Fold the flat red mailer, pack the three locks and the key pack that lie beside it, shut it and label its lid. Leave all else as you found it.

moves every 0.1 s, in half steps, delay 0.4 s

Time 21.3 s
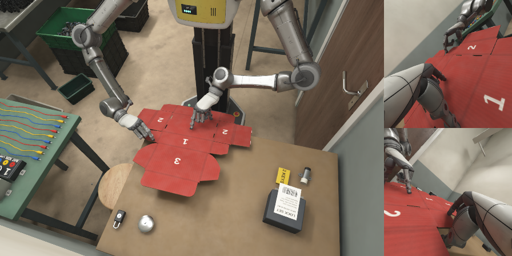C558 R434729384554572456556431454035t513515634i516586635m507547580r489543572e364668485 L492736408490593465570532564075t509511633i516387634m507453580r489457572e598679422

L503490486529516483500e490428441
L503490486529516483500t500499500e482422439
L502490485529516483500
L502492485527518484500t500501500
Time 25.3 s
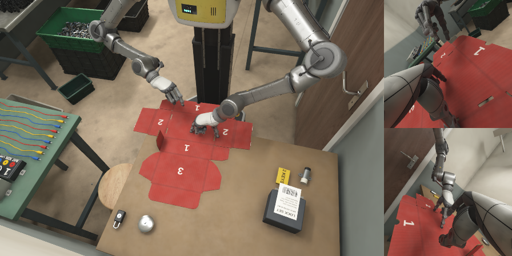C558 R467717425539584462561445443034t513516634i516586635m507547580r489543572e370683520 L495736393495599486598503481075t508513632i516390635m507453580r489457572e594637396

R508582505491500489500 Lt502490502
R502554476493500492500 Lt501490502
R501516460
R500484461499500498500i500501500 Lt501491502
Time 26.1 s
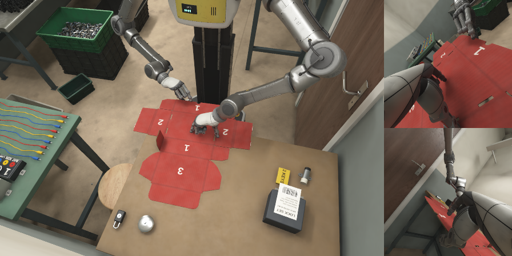C558 R474736441548575454554433449034t513516634i516586635m507547580r489543572e387694544 L495736393495599486598502482075t508512632i516390635m507453580r489457572e594637396

R495454461511524510500t501507500
R493462453513528511500
R490470448514532512500t501508500 Li505512503
R488480444514534512500t501508500
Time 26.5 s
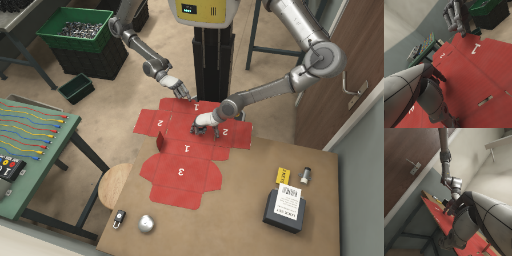C558 R473727436546576454553435445039t512511634i516586635m507547580r489543572e385694541 L495736393495599486598502482075t509512632i515390635m507453580r489457572e594637396

R484490442516534511500t501508500
R484500442518532510500t501508500e552536443
R482508443517532509500e554532442 Li505512503
R483514452514528508500e551526453
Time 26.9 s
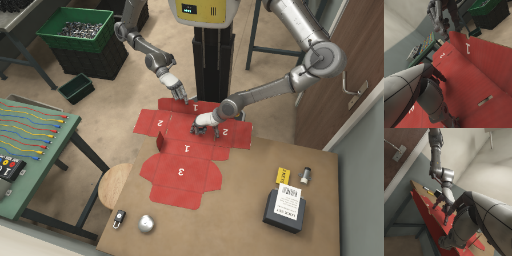C558 R471720427530583454544445430038t512513634i516586635m507547580r489543572e393700537 L495736393496599486598502482074t509512632i515390635m507453580r489457572e594637396

R487514463510522506500e541518464
R492508479507514503500t501504499
R495502491
Rt501503499
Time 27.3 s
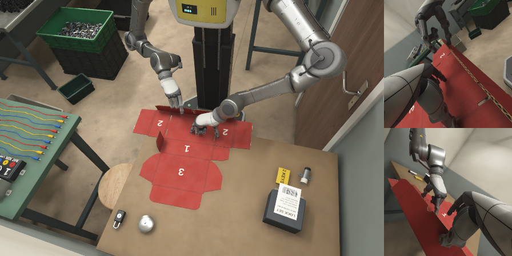C558 R467720415514591460529457414034t513517634i516586635m507547580r489543572e406708526 L495736393495599486598502482074t509511632i516390635m507453580r489457572e594637396

hold
hold
hold
R496492516498498501500t500502500
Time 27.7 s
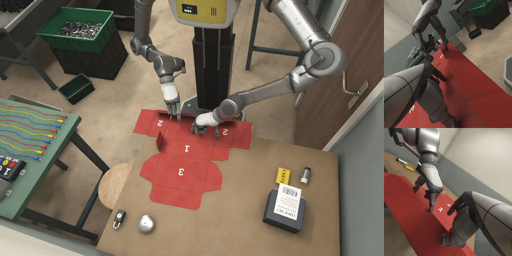C558 R466722410508593464520463409033t513517634i516586635m507547580r489543572e411710521 L495736393495599486598502482074t509511632i516390635m507453580r489457572e594637396

R494482534
R495478538
R495480538500498500500t500500501
R490488541500500500500
R482500548
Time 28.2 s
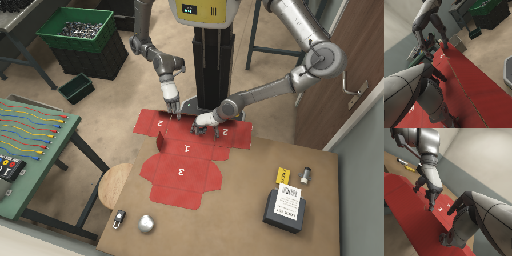C558 R465721412508593464520463409032t513518633i516586635m507547580r489543572e411710522 L495736393495599486598502482074t509511632i516390635m507453580r489457572e594637396

R474506565498502501500t500499500
R467508581497504499500
R463510590497506499500
R460512594497506499500t500499500
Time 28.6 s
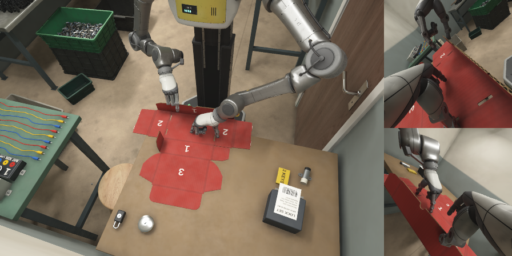C558 R464718421508593463521463410033t513517634i516586635m507547580r489543572e409709530 L495736393495599486598502482074t509511632i516390635m507453580r489457572e594637396

R460512594497504499500
R461520586496504500500e506430620
R460548550487506498500e543452595
R462578511480508498500e589486563
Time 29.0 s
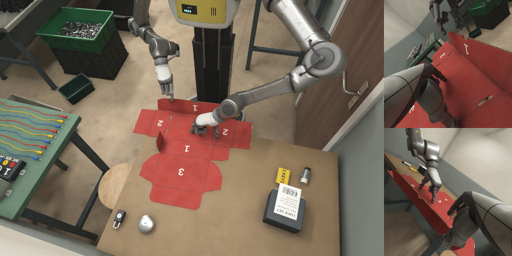C558 R456719438507592461517461410034t513516634i516586635m507547580r489543572e407702552 L495736393495599486598502482074t509511632i516390635m507453580r489457572e594637396

R467584487477506497500e607514527
R471570475482504497500e597528498
R475536466490502499500e542528477
R481504460496502500500e487522466
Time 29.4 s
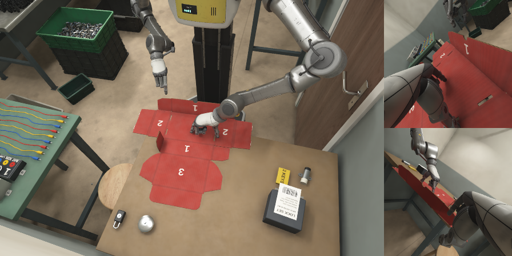C558 R447727452507589455514454412034t513516634i516586635m507547580r489543572e410689577 L495736393495599486598502482074t509511632i516390635m507453580r489457572e594637396

R488488456e463520462 Lt501495501
R495482456e459518459 Li504512503
R503478459505500501500e450516455
R511476461510500501500e443516448
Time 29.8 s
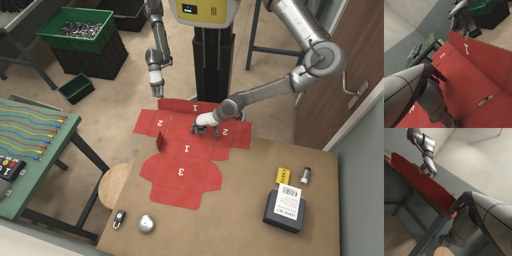C558 R441738446507583445511444418034t513516634i516586635m507547580r489543572e427693578 L495736393495599486598502482073t509511632i517390635m507453580r489457572e594637396

R520474463512500500500e441514440
R526470466513500502500
R536466474515500502500
R544464483518500503500
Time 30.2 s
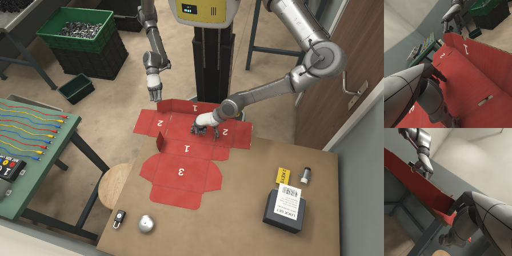C558 R441735436506584447511446416034t513516634i516585635m507547580r489543572e418697569 L495736393495599486598502482073t509511632i517391635m507453580r489457572e594637396

R554466496518500503500
R561472505517498501500
R562486514512498500500
R557502522505500501500 Li503511503
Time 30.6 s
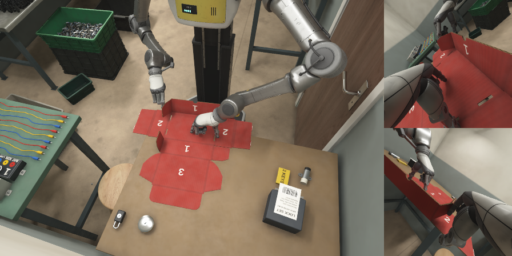C558 R447729430505590456511456411034t513516634i516586635m507547580r489543572e407701556 L495736393495599486598502482073t509511632i517391635m507453580r489457572e594637396

R544512527
R534518529e524500525
R524520528
R518518522
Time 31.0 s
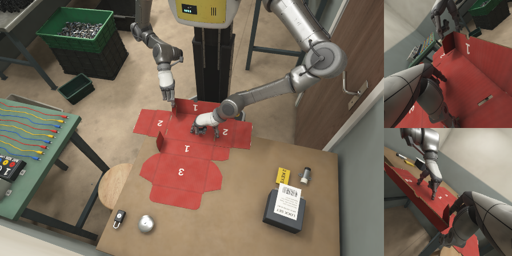C558 R460725432504594465512465407034t513516634i516586635m507547580r489543572e411705546 L495736393495599486598502482073t509511632i517391635m507453580r489457572e594637396

R510502497
R505484469
R501476451
R499472447i500499501
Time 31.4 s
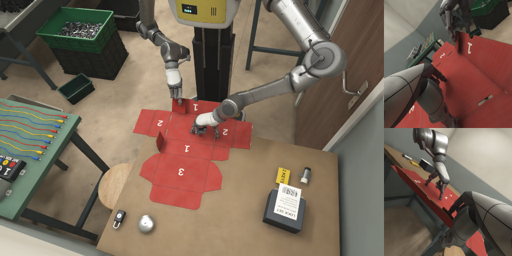C558 R467728438503594466512466407035t513516634i516587635m507547580r489543572e418706552 L495736393495599486598502482073t509511632i517391635m507453580r489457572e594637396

R499464456497498499500
R497458476495498499500i500499500 Li503510502
R484452516485494498500t500503499i500497499r500500499
R467452550477492497500t500501499i500500499
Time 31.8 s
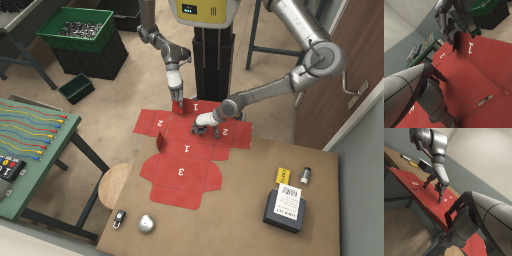C558 R468725431504594466512466407035t513516634i516587635m507547580r489543572e419708545 L495736393495599486598502482073t509511632i517391635m507453580r489457572e594637396

R439480562479490496500e428442601
R416510555482490497500t500498500e417424606 Li503512503
R404526546484490496500r500500501e436420604
R407536539484490496500e465428593
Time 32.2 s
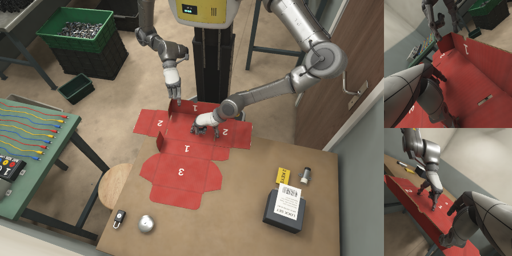C558 R466716429506591459514458410033t513517634i516585635m507547580r489543571e417709541 L495736393495599486598502482073t509511632i517390635m507453580r489457572e594637396

R412550525484490496500e492454565
R416564508484490496500
R420570494484490496500
R427566488486492497500
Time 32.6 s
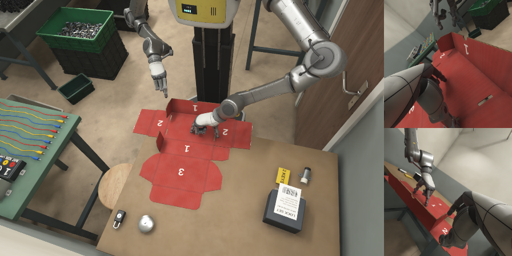C558 R450716439511585449519448417034t513516634i516586635m507547580r489543571e402694562 L495736393495599486598502482073t509511632i516391635m507453580r489457572e594637396

R449546472492494498500
R472526456495496499500
R487508447
R497496448
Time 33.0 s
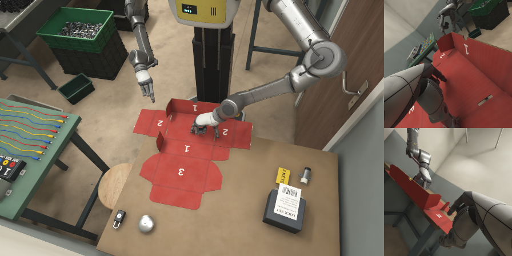C558 R430730440520577439524436427035t513515634i516586635m507547580r489543572e402689571 L495736393495599486598502482073t509511632i516391635m507453580r489457572e594637396

R501476460
R504454472
R509436480502500503500
R517430485507496503500
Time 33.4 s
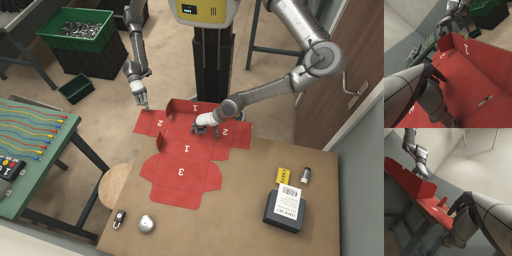C558 R424735430523574437525433430035t513515634i516586635m507547580r489543572e400694562 L495736393495599486598502482073t509511632i516391635m507453580r489457572e594637396

R525430480511490503500t500502500
R535434472515486505500
R543440470520484509500
R551446472522482510500
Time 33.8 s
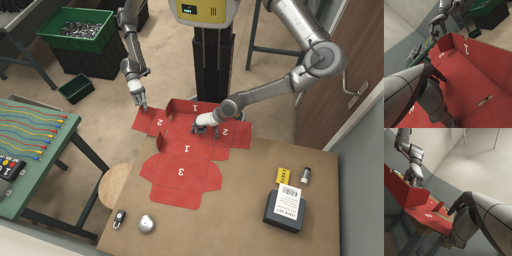C558 R426725424522576438526434429036t513514634i516586635m507547580r489543572e392692556 L495736393495599486598502482073t509511632i516391635m507453580r489457572e594637396

R560452476522482510500t500503501
R568460478523480512500
R575472478524478513500
R575482478525478515500
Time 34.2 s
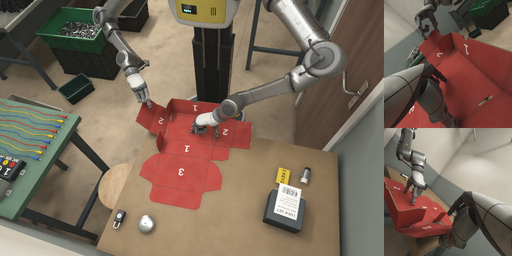C558 R434712419523584450536445425036t513514634i516586635m507547580r489543572e370679539 L495736393495599486598502482073t509511632i516391635m507453580r489457572e594637396

R567488483523480514500t500503500
R554492489516484511500
R529494494509492507500t500502499
R511496498
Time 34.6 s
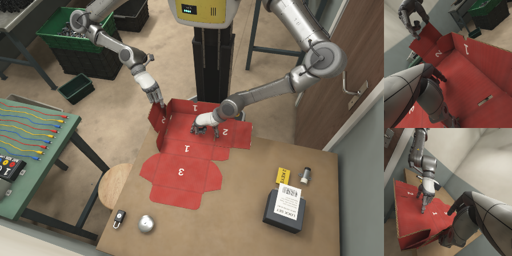C558 R449705415520593469552463423035t513515635i516586635m507547580r489543572e357664508 L495736393495599486598502482073t509511632i516391635m507453580r489457572e594637396

Li504511503
hold
hold
hold
